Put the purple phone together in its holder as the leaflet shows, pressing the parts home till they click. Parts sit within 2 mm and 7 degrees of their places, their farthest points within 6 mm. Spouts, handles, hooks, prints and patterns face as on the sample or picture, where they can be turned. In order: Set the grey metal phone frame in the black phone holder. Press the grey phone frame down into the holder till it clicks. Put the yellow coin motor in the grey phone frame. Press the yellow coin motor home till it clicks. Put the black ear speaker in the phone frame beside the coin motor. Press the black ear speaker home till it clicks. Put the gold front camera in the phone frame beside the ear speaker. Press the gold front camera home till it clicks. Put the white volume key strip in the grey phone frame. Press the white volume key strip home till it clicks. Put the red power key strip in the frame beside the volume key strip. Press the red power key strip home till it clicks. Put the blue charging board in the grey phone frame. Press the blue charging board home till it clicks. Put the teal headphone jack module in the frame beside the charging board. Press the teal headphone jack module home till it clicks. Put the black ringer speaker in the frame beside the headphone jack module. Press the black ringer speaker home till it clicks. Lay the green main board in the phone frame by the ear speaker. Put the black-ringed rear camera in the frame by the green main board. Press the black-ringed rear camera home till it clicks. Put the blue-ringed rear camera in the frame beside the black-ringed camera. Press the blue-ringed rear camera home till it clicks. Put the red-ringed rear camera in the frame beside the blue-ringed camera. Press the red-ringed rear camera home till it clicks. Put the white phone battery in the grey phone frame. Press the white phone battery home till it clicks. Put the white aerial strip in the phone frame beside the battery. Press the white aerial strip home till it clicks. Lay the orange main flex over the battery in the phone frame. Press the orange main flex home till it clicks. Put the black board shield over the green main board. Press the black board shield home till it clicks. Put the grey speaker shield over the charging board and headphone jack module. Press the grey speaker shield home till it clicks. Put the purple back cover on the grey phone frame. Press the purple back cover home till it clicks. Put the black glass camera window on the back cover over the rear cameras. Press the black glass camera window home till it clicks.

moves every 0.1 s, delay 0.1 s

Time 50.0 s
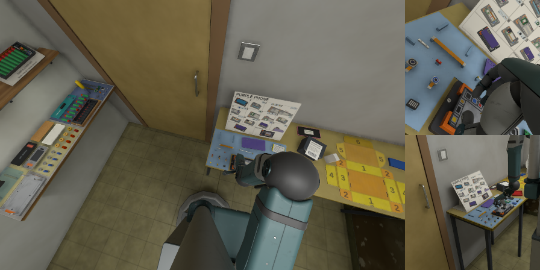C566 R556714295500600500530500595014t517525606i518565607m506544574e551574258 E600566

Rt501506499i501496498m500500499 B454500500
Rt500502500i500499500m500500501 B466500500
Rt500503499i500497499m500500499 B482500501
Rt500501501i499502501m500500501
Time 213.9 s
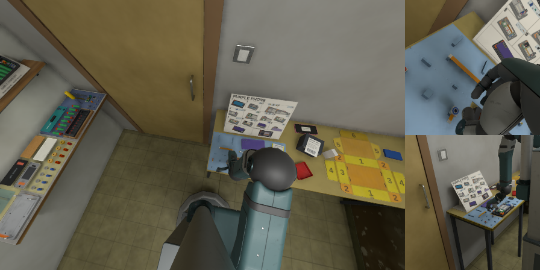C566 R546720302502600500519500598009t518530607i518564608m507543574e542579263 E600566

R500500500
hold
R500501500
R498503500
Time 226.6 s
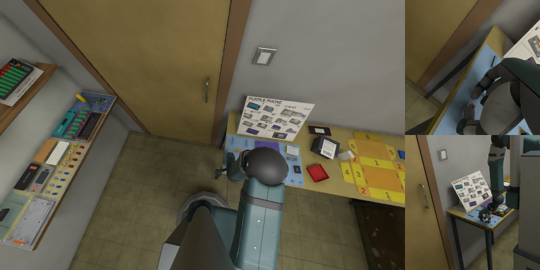C566 R545726301500600499520500598005t517532607i518561608m506543574e541585266 E600566

Rt500502500i501494500
Rt500502500i501494500
Rt500498500i501494499
Rt500499499i500498498
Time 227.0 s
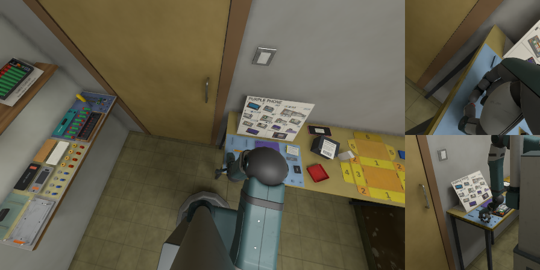C566 R545726301500600500520500598000t517534607i519556609m506543574e541585266 E600566

Rt500502498i500498497m500500497
R500499499i500499498
R500497500t500504499i500498499m500500497
R500493500m500500497
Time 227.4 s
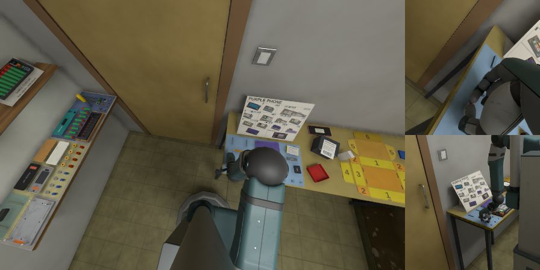C566 R545725301500600499520501598000t517534606i519555608m506543571e541585265 E600566

R500487500i501497499m500500497
R500484500t501502499m500500497
R500484500
R500487501
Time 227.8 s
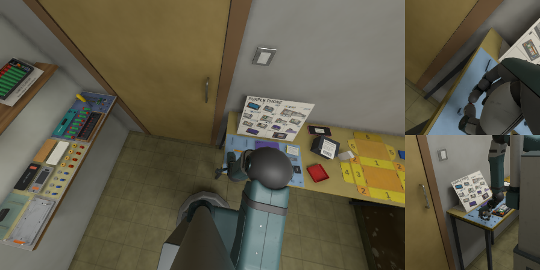C566 R545720301500600500520500598000t518534606i519555608m506543568e541580264 E600566

hold
R500499500
hold
hold
B504500500
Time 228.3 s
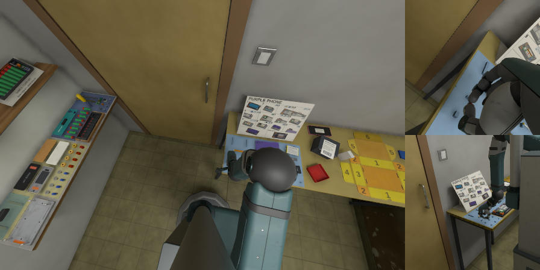C566 R545718301500600499520500598000t518534606i519555608m506543567e541577263 E600566

B514500500
B528500500
B541500500
B552500499
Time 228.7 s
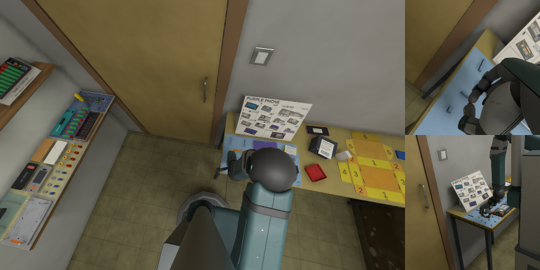C566 R545718301501600499520500598000t518534606i519555608m506543567e542577262 E600566

B558500499
B560500499
B557500500
B551500500
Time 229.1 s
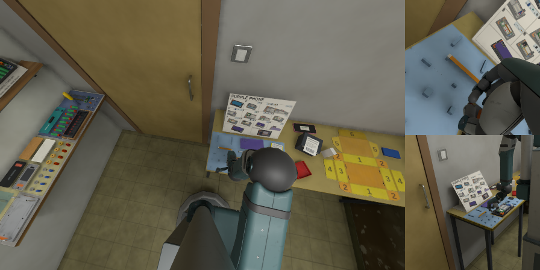C566 R545718301500600499520500598000t518534606i519555608m506543567e540577263 E600566

B541500500
B528500500
B513500500
hold
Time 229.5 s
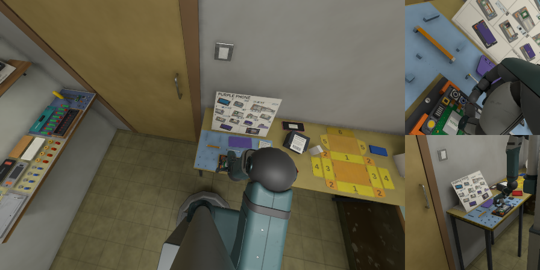C566 R544718301500600500520500598000t518534606i519555608m506543567e539577263 E600566

hold
R500504506 B500500500
R502507510
R501506508501500500500
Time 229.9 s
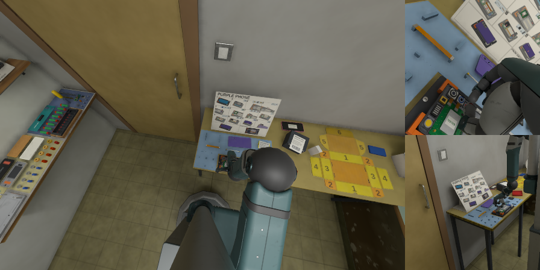C566 R545718302500600500520500598000t518534606i519555608m506543567e541578263 E600566

hold
hold
hold
hold
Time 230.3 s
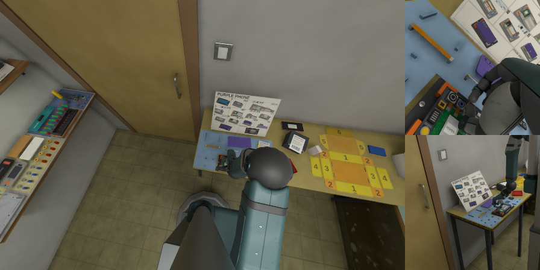C566 R545720304500600500519500598000t518534606i519555608m506543567e541580264 E600566

hold
R501502500
R503505499
R503506499
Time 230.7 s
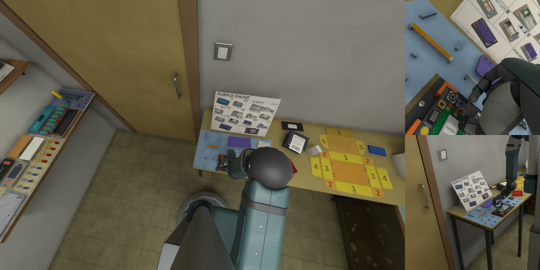C566 R545720304500600500520500598000t518534606i519555608m506543567e541580264 E600566

R501505500i500498499m500501499
R500503500t500501500i500499500m500500499
Rt500499500i500501500m500499500
Rt500496500i500503500m500499501
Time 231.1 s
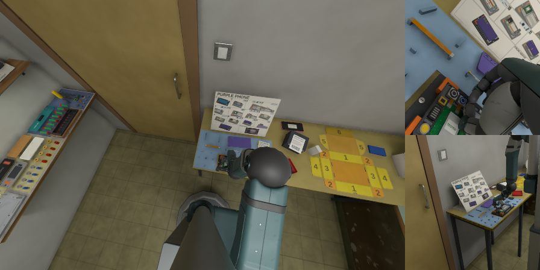C566 R546722304501600500520499598000t518534606i519555608m506544566e541582265 E600566

Rt500495500i500505500
Ri500506500
Rt500501500i499505500m500500502
Rt500502500m500500504
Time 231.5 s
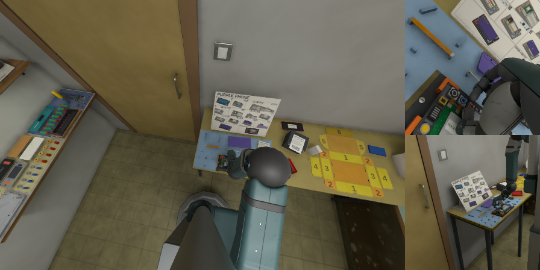C566 R546722304501600500520500598007t518529606i519560608m506543567e541582265 E600566

R500499500m500501505
R500497500m500501504
R500495500500500500500
R503495502502500499500m500500502
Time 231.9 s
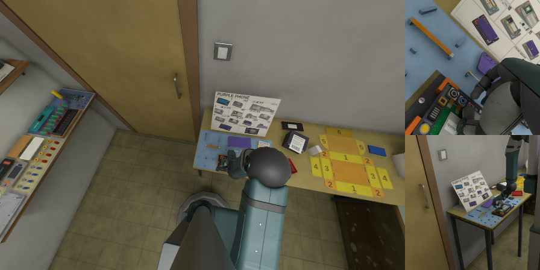C566 R546722304501600500520500598007t518531606i518563608m506544572e541582264 E600566

R507496506504501499500
R508498507504501499500
R507498507504500498500
R504499504
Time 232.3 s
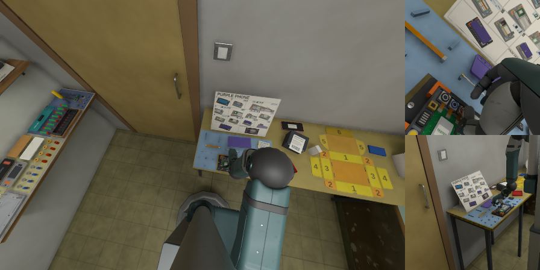C566 R548720307502600504521495598007t518531606i518563608m506543574e542582264 E600566

R502500501
hold
hold
R495501501500500501500
R490503501501500502500
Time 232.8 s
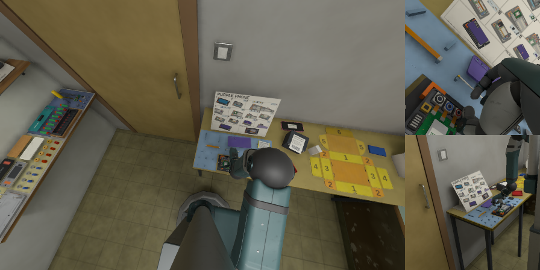C566 R549720308503600506520493598007t518531606i518563608m506543574e543582264 E600566

R492505501
R497507499
R500507499
R500508499
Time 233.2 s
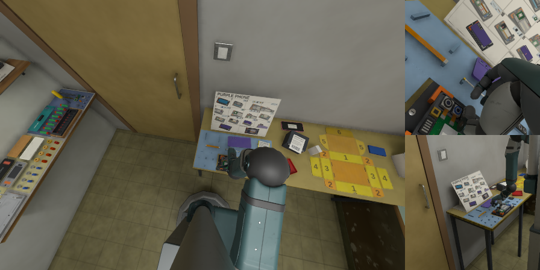C566 R546722308502600507520492598005t518533605i518563608m506543574e541584265 E600566

R500507499
Rt500497504
Rt500496504
Rt500496505
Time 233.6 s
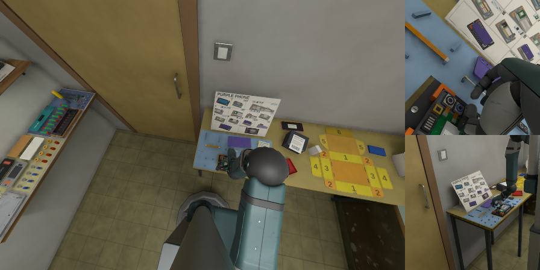C566 R546722308502600507520493598004t518534603i518563608m506543574e542584266 E600566

R500504501t500495506
R501497503499500500500
R501488506497500501500t500494506
R502482513497500501500
R503480519497500501500t500500499
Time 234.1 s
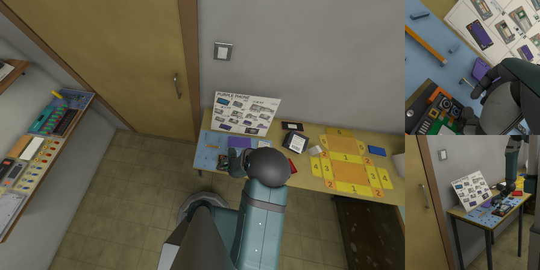C566 R546720309501600505521495598008t518530609i518563608m506543574e541582264 E600566

R504486520497500500500t500503497
R504492518497499500500t500503497
R502496510
R500498503500500500500
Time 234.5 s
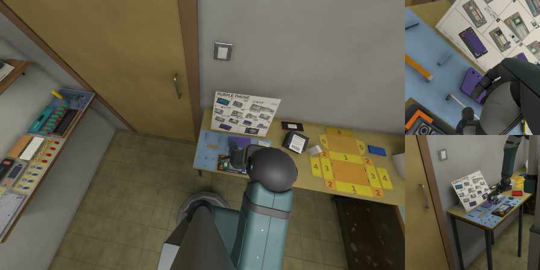C566 R548714316500600501520499598008t518530608i518563608m506543574e541577263 E600566

hold
hold
hold
Rt500498504i499504506m500500504
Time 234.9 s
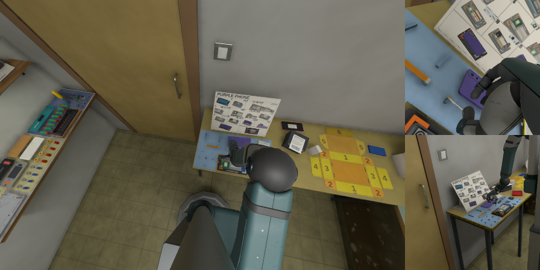C566 R548714318500600500520500598007t518531607i518563608m506543574e541577262 E600566

Rt500486514i498517515m499505523
Rt501470517i499532516m498528544
Rt499465511i501535508m498552543
Rt499472503i502523500m499551525
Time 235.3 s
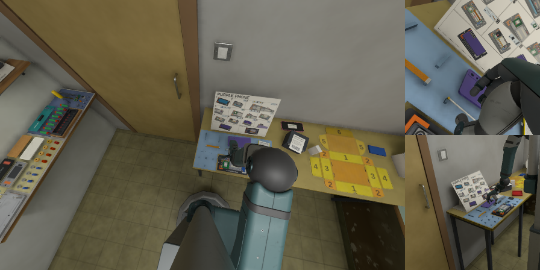C566 R548714318500600500520500598034t518517621i516582624m505549600e541577263 E600566

Rt497486499i504510498m500536507
Rt498493498m500518500
Rt499497499
hold
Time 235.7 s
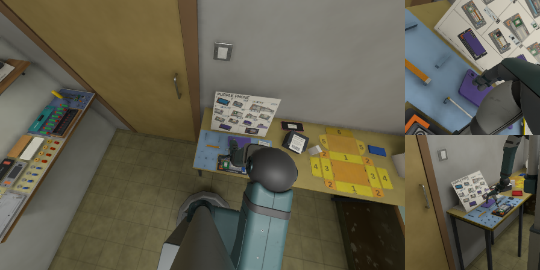C566 R548714318500600500520500598096t516490623i520602625m504604626e541577262 E600566

B503500500
B513500500
B528500500
B542500499
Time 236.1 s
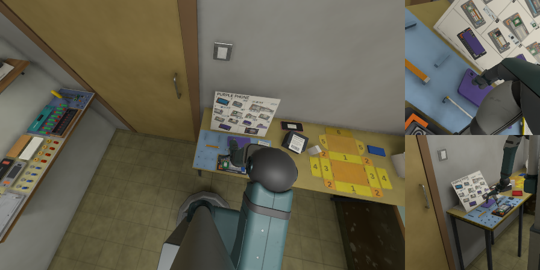C566 R549714317501600500520500598096t516487623i521602625m504607625e542577262 E600566

B553500499
B558500499
B558500499
B553500499
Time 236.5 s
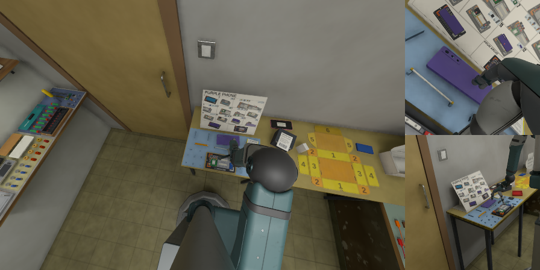C566 R548714318500600500520500598096t516487623i521602625m504607625e541577263 E600566

B544500499
B532500499
B517500500
hold
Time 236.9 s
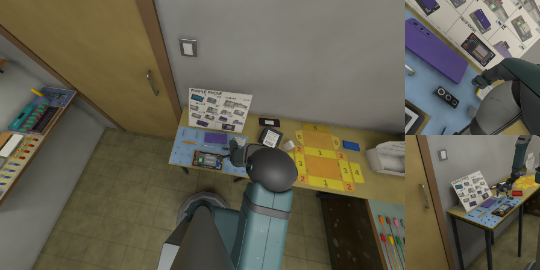C566 R547714318500600500520500598096t516487623i521602625m504607625e540577263 E600566

hold
hold
hold
hold
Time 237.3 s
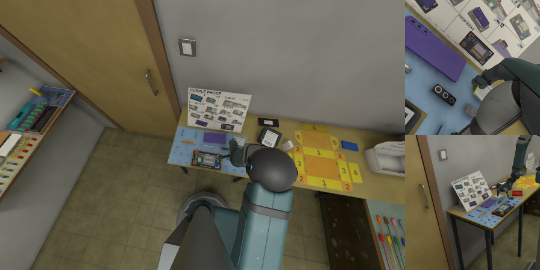C566 R548714318500600500520500598096t516487623i521602625m504607625e541577262 E600566

hold
hold
hold
R509500508500501500500t500516501i501491500m500489500
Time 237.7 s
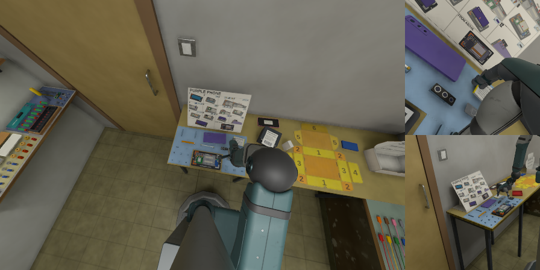C566 R548714318500600500520500598096t516487623i521602625m504607625e541577262 E600566

R516500516500502500500t500517501i501490500m500487500
R512500512500502500500t499515500i500490499m500488500
R505500504t499512500i500491499m500488500
Ri500490500m500488500
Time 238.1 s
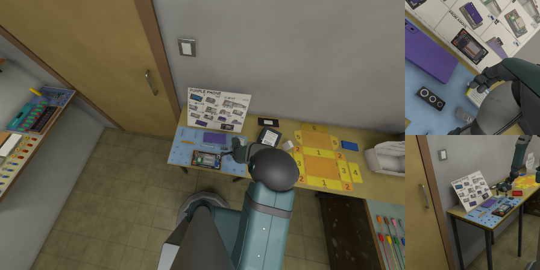C566 R552714322500600500522500598074t515504624i521592625m504594625e542579263 E600566

R502500502t500508500i500497500m500499500
R514501514500502500500t500502500i500496500m500497500
R526501526500504500500t501504500i500496500
R529501529500504500500t501511500i500492500m500494500
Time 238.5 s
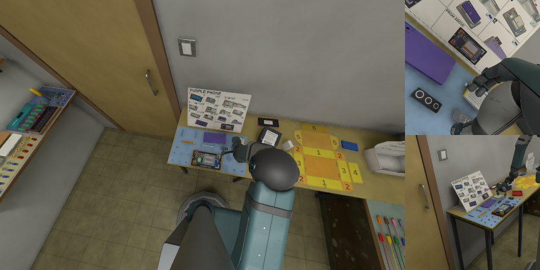C566 R555714325500600500523500597057t515513624i521584625m504587625e544580263 E600566

R526502526500503500500t500501500i500498500m500499500
R521503520500502500500t500495500i500502500m500499500
R516504515501502500500
R509503508t500496500m500499500
